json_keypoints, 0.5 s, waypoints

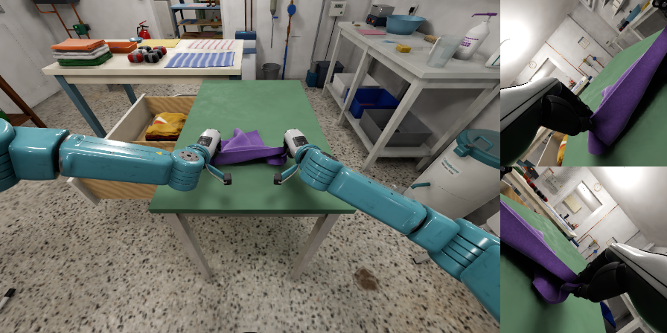R 638 -121 893, 53 -1 -85, 84 13 52, 0, tips 11 39 125, 22 50 126, 5 52 126. L 636 109 894, 53 1 -85, -84 13 -52, 0, tips 17 -38 125, 22 -53 126, 7 -49 126. Base. Head 0 46. Camera 176 0 1296, 70 0 -72, 0 -100 0
{"right": {"points": [574.7, -119.0, 994.5, 629.6, -121.9, 887.4, 646.5, -119.4, 897.9], "thumb": [11.4, 39.1, 124.8], "index": [21.9, 49.9, 125.6], "middle": [4.7, 52.3, 126.0]}, "left": {"points": [573.2, 107.5, 995.7, 627.8, 110.3, 888.4, 644.7, 107.7, 898.8], "thumb": [16.6, -37.6, 125.4], "index": [21.9, -52.8, 126.4], "middle": [6.8, -48.5, 126.0]}, "base": [0.0, 0.0, 0.000], "head": [0.002, 0.800]}

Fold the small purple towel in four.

{"right": {"points": [520.9, -119.1, 953.6, 580.0, -122.5, 848.7, 596.4, -119.9, 859.8], "thumb": [18.2, 70.7, 110.5], "index": [18.4, 28.9, 115.7], "middle": [5.0, 42.0, 120.3]}, "left": {"points": [519.6, 108.7, 954.0, 578.7, 111.7, 849.1, 595.1, 109.1, 860.2], "thumb": [18.3, -69.7, 109.8], "index": [18.6, -29.0, 115.2], "middle": [4.9, -37.8, 119.8]}, "base": [0.5, 0.0, 0.000], "head": [-0.001, 0.800]}
